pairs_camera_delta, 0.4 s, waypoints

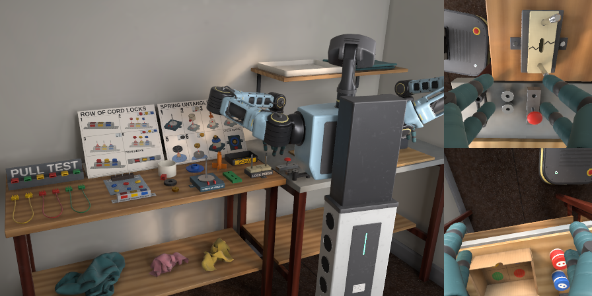R 752 -38 1845, -1 94 33, -97 7 -25, 112, tips 19 -66 131, 19 66 131, -19 66 131, -19 -66 131. L 226 8 1898, 0 94 33, -42 -30 86, 54, tips 18 35 131, 19 -35 131, -19 -35 131, -19 35 131. Base. Camera 1540, 1 -94 -33

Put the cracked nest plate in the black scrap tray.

R: position x=+0 y=+0 z=+0 rotation rx=-0.1 ry=+0.0 rz=-0.1 | L: position x=-62 y=+53 z=+37 rotation rx=+0.0 ry=-0.2 rz=+0.5 grip=+1 index index_x=+0 index_y=+0 index_z=+0 middle middle_x=+0 middle_y=-1 middle_z=+0 ring ring_x=+0 ring_y=+1 ring_z=+0 | base forward=+0 left=+0 turn_left=+0.0
